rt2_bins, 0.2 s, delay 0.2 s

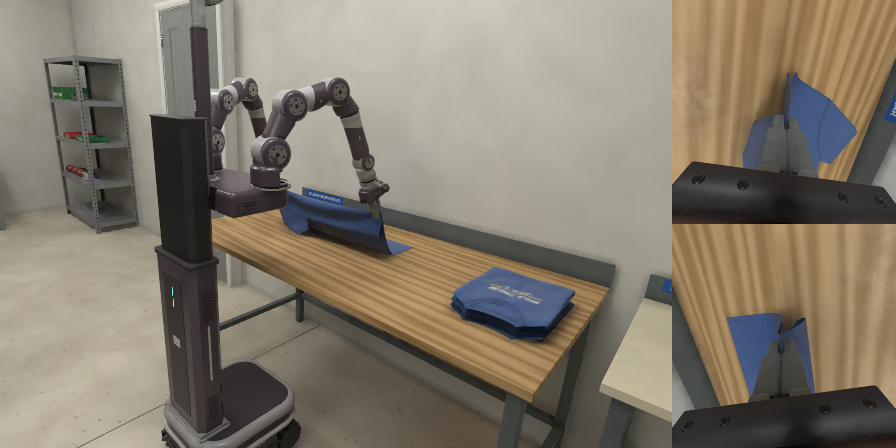R 481 -314 192, 34 -10 -93, -94 -1 -34, 5. L 488 308 193, 35 10 -93, 94 -3 35, 4. Base. Camera -765 -1225 617, 71 64 -29, 68 -73 4

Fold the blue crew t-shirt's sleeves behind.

0 116 128 118 127 127 128 255 116 128 118 129 126 128 254 128 128 128
